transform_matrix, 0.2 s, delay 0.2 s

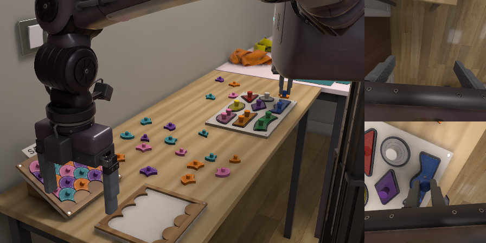R 5 -614 68, 0 0 -100, -100 -6 0, 18. L 463 408 235, 0 0 -100, -93 36 0, 110. Base. Camera 251 950 609, 9 -91 -40, -99 -10 1
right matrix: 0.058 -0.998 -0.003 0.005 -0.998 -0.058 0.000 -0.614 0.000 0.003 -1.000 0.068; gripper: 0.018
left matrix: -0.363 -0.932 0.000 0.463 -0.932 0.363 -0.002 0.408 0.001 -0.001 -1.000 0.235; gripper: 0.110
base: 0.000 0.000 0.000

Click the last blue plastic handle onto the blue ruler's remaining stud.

right matrix: 0.058 -0.998 -0.003 0.005 -0.998 -0.058 -0.002 -0.613 0.001 0.003 -1.000 0.061; gripper: 0.000
left matrix: -0.363 -0.932 0.000 0.463 -0.932 0.363 -0.003 0.408 0.003 -0.001 -1.000 0.235
